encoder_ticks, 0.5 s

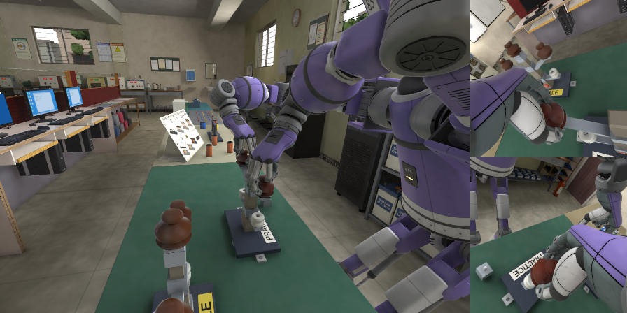R joints 124 30 -92 69 130 -90 -87, 525 -91 216, -1 -1 -100, -60 80 0, 43, tips 14 18 124, 24 75 125, 6 76 125, -10 40 63. L joints 150 24 -119 117 82 -90 133, 484 106 216, -1 1 -100, -69 -72 0, 43, tips 16 -17 124, 24 -75 125, 6 -75 125, -10 -40 63. Torso joints 384. Base. Camera 557 574 456, -1 -94 -34, -100 0 2
3456,2384,1000,2829,3526,1021,1059,43,14,18,124,24,75,125,6,76,125,-10,40,63,3759,2324,693,3381,2978,1022,3567,43,16,-17,124,24,-75,125,6,-75,125,-10,-40,63,384,0,0,2048

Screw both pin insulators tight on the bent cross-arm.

3572,2576,859,3183,3328,1477,1801,28,16,34,121,23,67,124,6,65,123,-10,40,58,3729,2579,719,3500,2787,1345,2927,28,16,-33,121,22,-66,124,6,-65,123,-10,-40,59,384,0,0,2048
